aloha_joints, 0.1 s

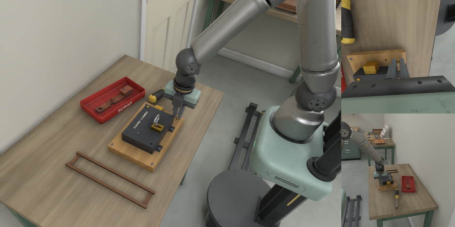R joints -9 24 19 120 -12 38 -55, 431 183 58, 0 0 -100, -100 -2 0, 8. Torso joints 478. Camera 268 756 665, 22 -66 -72, -90 -43 12
[-0.157, 0.416, 0.329, 2.090, -0.213, 0.664, -0.963, 0.07, 0.478]

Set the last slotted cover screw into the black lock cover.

[-0.117, 0.360, 0.391, 2.052, -0.195, 0.762, -1.103, 0.00, 0.478]
